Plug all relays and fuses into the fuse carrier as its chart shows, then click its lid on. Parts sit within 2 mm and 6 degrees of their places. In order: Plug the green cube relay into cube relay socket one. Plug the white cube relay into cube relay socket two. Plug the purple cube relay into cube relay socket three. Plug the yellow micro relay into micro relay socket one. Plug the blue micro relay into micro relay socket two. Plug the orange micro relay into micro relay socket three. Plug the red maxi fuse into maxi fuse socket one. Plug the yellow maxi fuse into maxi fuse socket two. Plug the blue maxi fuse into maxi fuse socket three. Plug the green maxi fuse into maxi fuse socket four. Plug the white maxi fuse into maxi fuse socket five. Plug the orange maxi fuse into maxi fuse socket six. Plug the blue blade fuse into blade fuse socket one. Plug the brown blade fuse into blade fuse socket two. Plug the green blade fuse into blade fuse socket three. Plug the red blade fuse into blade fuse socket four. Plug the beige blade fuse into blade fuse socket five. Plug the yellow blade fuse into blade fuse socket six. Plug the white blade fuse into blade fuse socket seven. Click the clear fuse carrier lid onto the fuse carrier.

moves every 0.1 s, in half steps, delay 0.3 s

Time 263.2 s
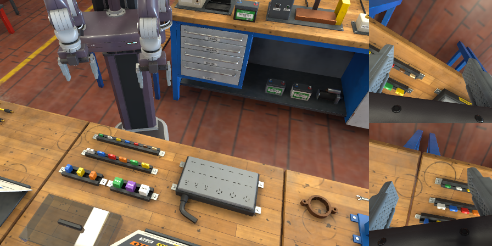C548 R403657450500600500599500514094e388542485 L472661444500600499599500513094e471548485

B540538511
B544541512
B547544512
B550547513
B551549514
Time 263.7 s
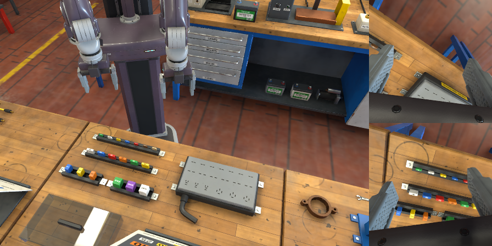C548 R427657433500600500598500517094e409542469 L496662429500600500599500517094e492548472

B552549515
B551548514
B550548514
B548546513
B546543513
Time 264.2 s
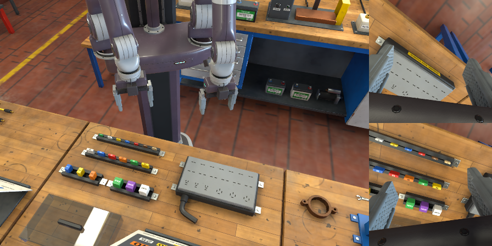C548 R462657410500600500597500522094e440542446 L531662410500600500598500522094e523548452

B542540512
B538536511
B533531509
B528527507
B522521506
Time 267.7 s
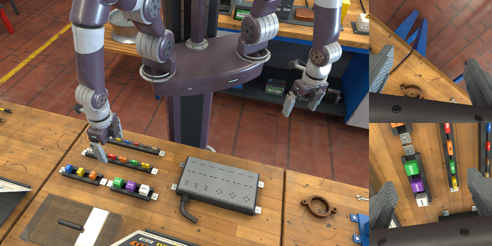C548 R439672376501600500530499595094e453551401 L599661409500600500596500529094e582544439

hold
hold
hold
hold
R500498504 L502498503
hold
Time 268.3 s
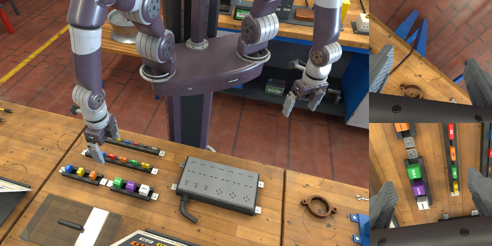C548 R437672376500600500528500596094e451552401 L600662409500600500596500529094e582544439

L500498504
R501498502
hold
R503498501500500500494
R504504495
R505514488500500500482
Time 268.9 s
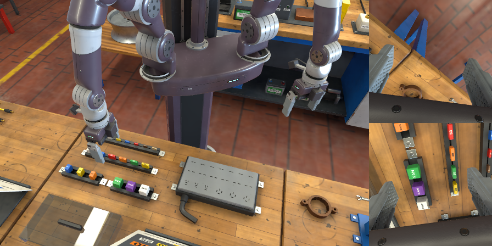C548 R437672376500600500528500596094e451552401 L600661409500600500596500529094e582544440

R509530475
R513546465500500500482
R514558460
R515562462
R511554471497502499500 L501500502
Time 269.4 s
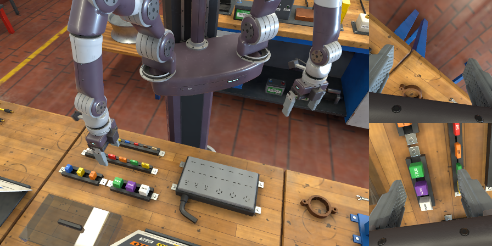C548 R439678371500600501528499596052e451557394 L600661409500600500596500529094e582544440

R508544482
R506530490
R504516495
R502506499
hold
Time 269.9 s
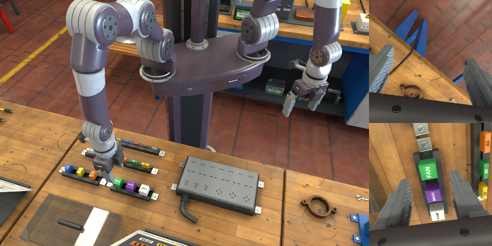C548 R442691364500600501529499596052e450568384 L600661409500600500596500529094e582544439

hold
hold
R499512503500500500495
R499526503500500500487
R499540503
R501546502
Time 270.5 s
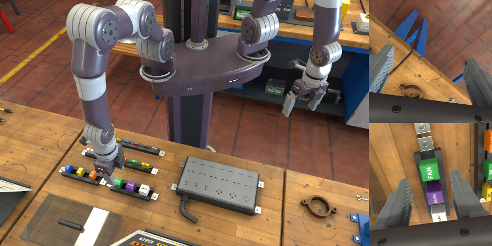C548 R442693363500600500529500596052e450570383 L600661409500600500596500529094e582544439

R502536503
R501520502
R499508503
hold
R501498502
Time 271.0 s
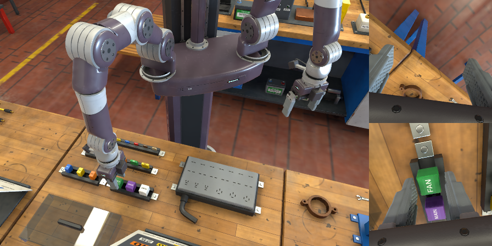C548 R442703363500600500529500596039e448579379 L600661409500600500596500529094e582544440

R501498502500500500461
hold
hold
hold
R501496502
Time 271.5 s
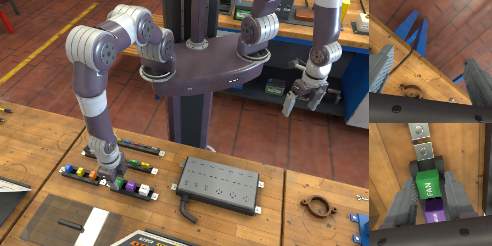C548 R442704363500600500529500596028e447580378 L600661409500600500596500529094e582544439

R501486502
R501472502
R504452500
R512438500
R529438498
R548446496
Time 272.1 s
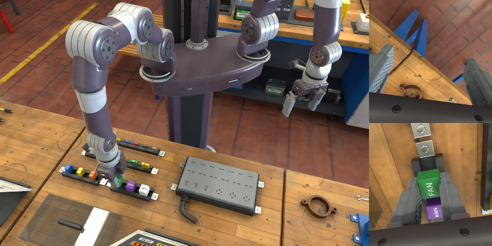C548 R442700363500600500529500596027e448577379 L600661409500600500596500529094e582544439

R569462489
R586474487
R600486486
R609494486
R614498483
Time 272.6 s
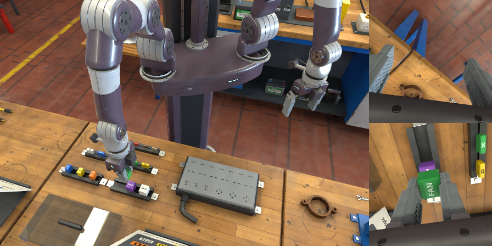C548 R456686361499600500529500596027e462564383 L600661409500600500596500529094e582544439

R615498484
R613498485
R614500483
R612500484
R612500484
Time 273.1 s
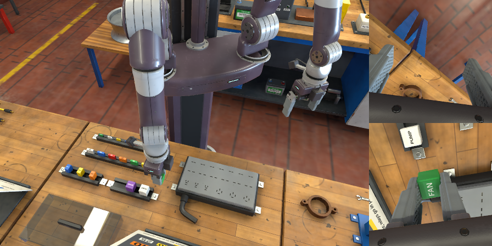C548 R483686357499600500529500596027e478564382 L600661409500600500596500529094e582544440

R612500484
R613502485
R612504484
R610508485
R608510484
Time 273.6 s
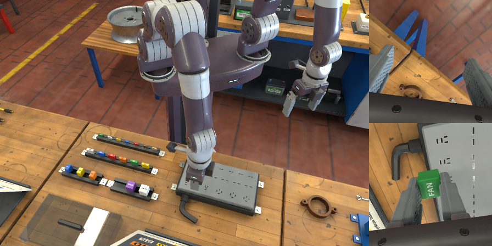C548 R513686352499600500529500596027e498568382 L600661409500600500596500529094e582544440

R601512485
R585512488
R566510491
R543506495
R524502498
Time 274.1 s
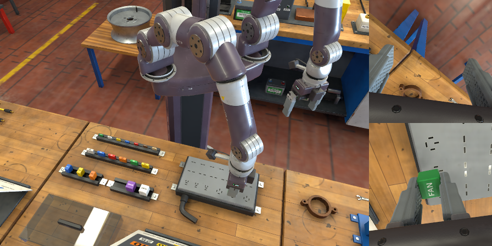C548 R541688348499600501529500596027e514577383 L600662409500600500596500529094e582544440

R512500500
R503500501
hold
hold
hold
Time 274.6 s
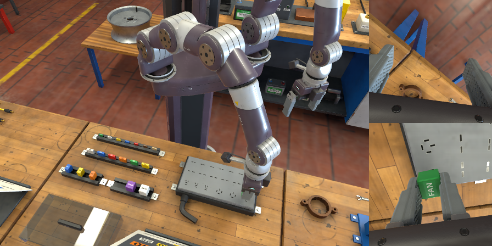C548 R550690347500600500529500596027e520582383 L600662409500600500596500529094e582544440

hold
hold
R497498502
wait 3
R498500501
R501504502
R504506503
R504508503
R503508501
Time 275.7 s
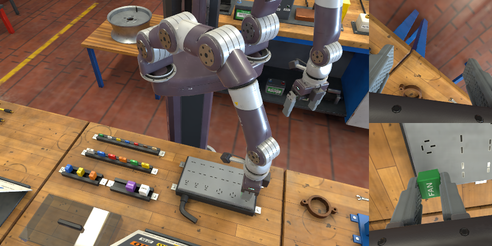C548 R550690347500600500529500596027e520582383 L600662409500600500596500529094e582544440

R503508501
R504508503
R502508503
R501508502
R503508501
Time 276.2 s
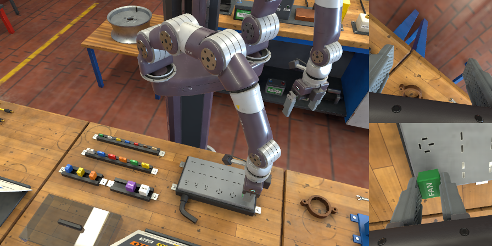C548 R552693347500600500529500596027e521585383 L600662409500600500596500529094e582544440

R502508499
R498508501
R497510499
R497514499
R497514499
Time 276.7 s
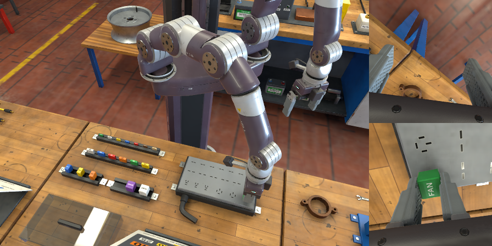C548 R552695347500600501529499596027e522587382 L600661409500600500596500529094e582544440

R497518499
R497522499
R497524499
R497520499
hold
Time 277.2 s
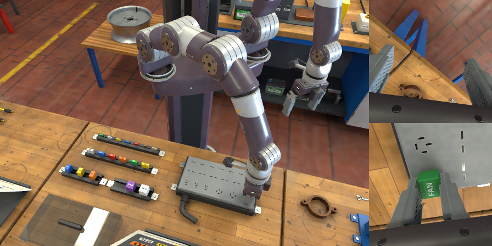C548 R552697347500600500529500596027e522588382 L600661410500600499596500529094e582544439

hold
hold
R498508501
R498500501498500501514
R498498501
hold
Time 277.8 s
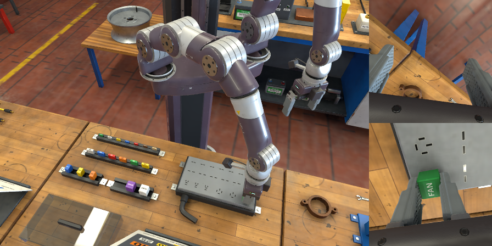C548 R552697347500600500529500596027e522589382 L600661410500600499596500529094e582544439

hold
R497494502
R494486501
R488478502
R466474505
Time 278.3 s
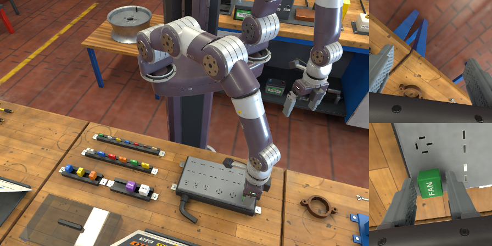C548 R552697347500600500529500596041e522588382 L600661409500600500596500529094e582544440

R440474508500500500505
R415484511
R393494513
R387500515
R389502514
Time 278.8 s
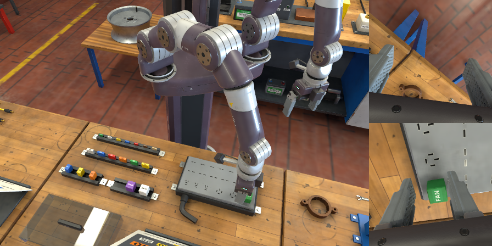C548 R543692348500600499529501596046e518582383 L600662409500600500596500529094e582544440

R389502514
R390502515501500502500
R390502515e435484481 Le498500501
R389502514
R389502514
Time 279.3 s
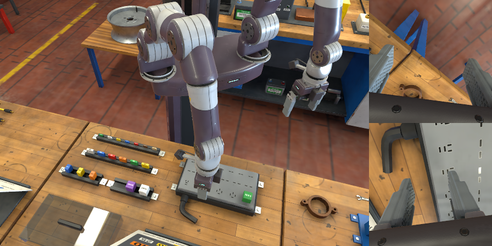C548 R514692351501600500529500596046e502574380 L600662409500600500596500529094e582544440

R390502515
R393502513
R401502511
R416500510
R432500510
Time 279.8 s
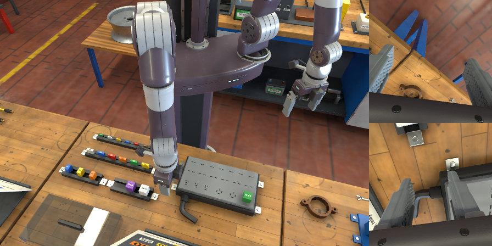C548 R484693354501600500529500596046e483571377 L600662409500600500596500529094e582544440

R454500507
R475500505
R488498502
hold
hold
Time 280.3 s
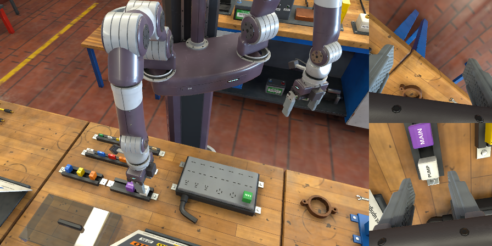C548 R466694356501600500529500596046e468571377 L600661409500600500596500529094e582544440

hold
hold
hold
R503500501
hold
hold
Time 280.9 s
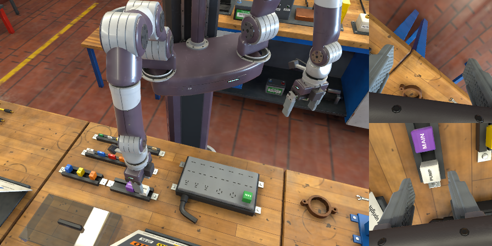C548 R465694356500600500529500596046e467571377 L600661409500600500596500529094e582544440

hold
R499510503500500500497
R499524503
R499538503500500500497
R499542503500500500496
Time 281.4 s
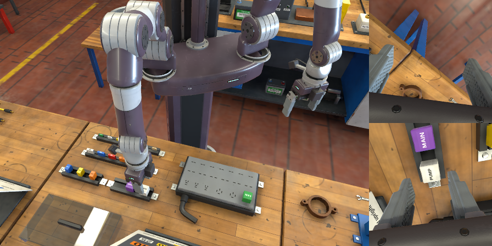C548 R466694356500600500529500596045e467572376 L600661409500600500596500529094e582544440

R499534503
R499520503
R501508502
hold
hold
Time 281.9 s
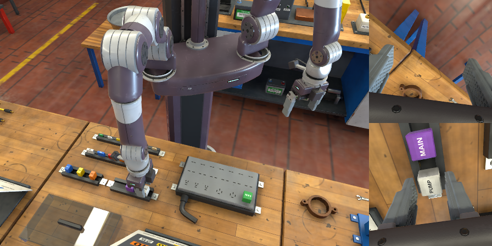C548 R466703356500600501529499596039e467579373 L600661409500600500596500529094e582544440

R499498503500500500461
hold
hold
hold
R501496502
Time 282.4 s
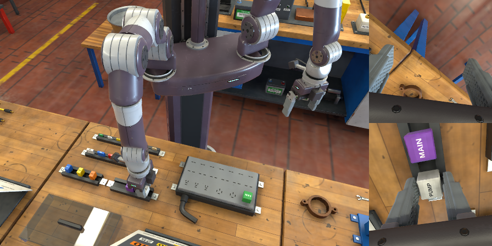C548 R466704356500600500529500596027e467580372 L600661409500600500596500529094e582544440

R500486500
R501472502
R505454502
R516440500
R534444499
R555452497
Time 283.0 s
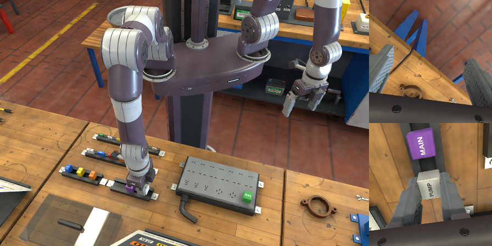C548 R466700356500600500529500596027e467578373 L600661409500600500596500529094e582544440

R578466493
R595480493
R605492492
R611496494
R612500493
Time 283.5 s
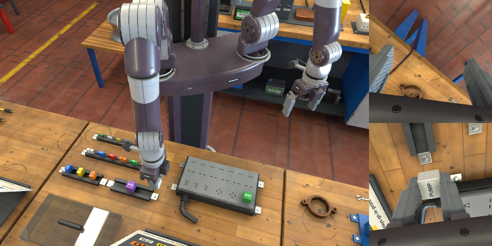C548 R480688355499600500529500596027e476567379 L600661409500600500596500529094e582544440

R611502494
R612506493
R612508493
R609510495
R600512495
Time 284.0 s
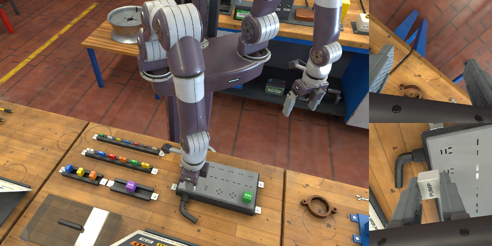C548 R509688353499600501529500596027e496568381 L600661409500600500596500529094e582544440

R584512495
R566510495
R545506498
R525502500
R512500500
